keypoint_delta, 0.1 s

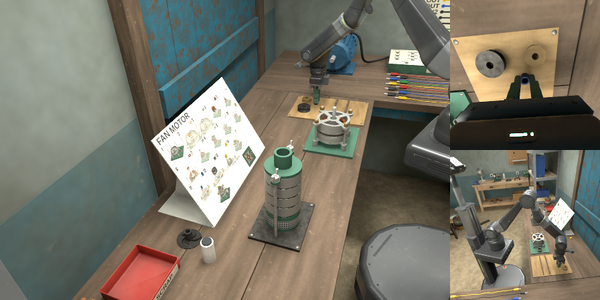R 335 696 1374, 0 100 0, 41 0 91, 18. Base. Camera 726, -5 56 83, 100 9 0

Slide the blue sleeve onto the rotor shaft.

R500481496507500516492500483 B500500500
